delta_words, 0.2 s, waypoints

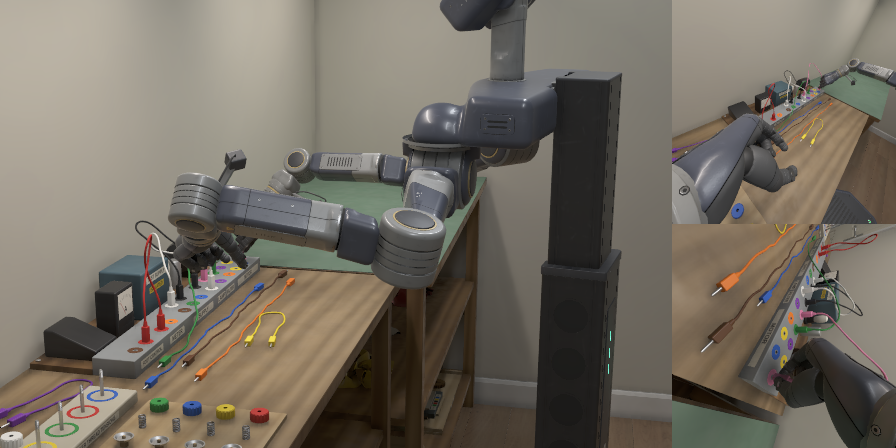R -222 622 2315, -49 81 32, -41 11 -91, 0, tips 20 45 121, 15 63 127, 7 45 63, -10 43 55, -22 42 50. L -169 439 1562, 49 71 51, 72 0 -70, 14, tips 15 -26 124, 15 -67 125, 7 -44 74, -10 -40 66, -21 -39 59. Base. Camera 681, 0 24 97, 100 0 0

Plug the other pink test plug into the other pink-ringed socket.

R right 4 down 17 away 5 tipright 1t503535476i512448466m500501499r500500500l501500500 L left 1 away 1 tipaway 0 close 1t500499500i500500500m500500499r500500499l501500499 B500500500
